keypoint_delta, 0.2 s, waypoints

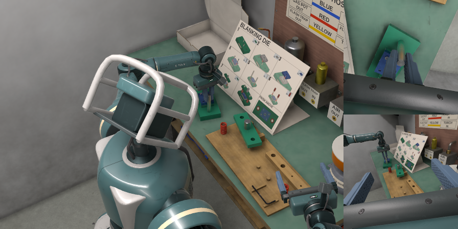R 266 939 761, -8 7 99, 99 -11 8, 110. L 46 1173 1372, 0 100 0, -90 0 -43, 15. Base. Camera 1275, -6 67 74, 100 9 0

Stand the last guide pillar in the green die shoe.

R501500503500500500500501500 L499526500510500504484500491
